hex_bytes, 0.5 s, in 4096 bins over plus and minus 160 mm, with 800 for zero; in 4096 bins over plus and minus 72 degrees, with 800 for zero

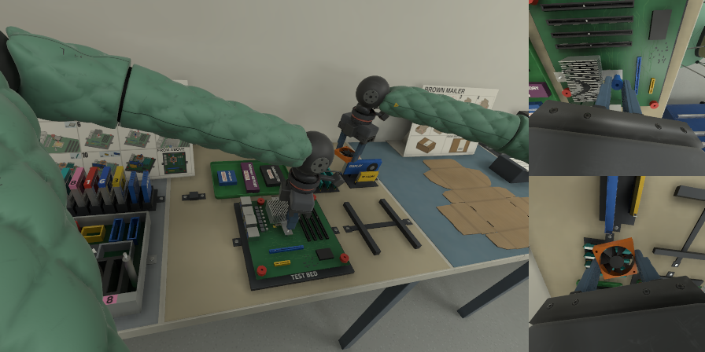R 341 448 705, 0 100 0, 56 0 -83, 59. L 137 490 427, 0 100 0, -2 0 -100, 19. Base. Camera 1380, 9 64 77, 99 -14 0

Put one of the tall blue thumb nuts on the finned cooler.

80080080080080080085080480686A800800800DFD800800800
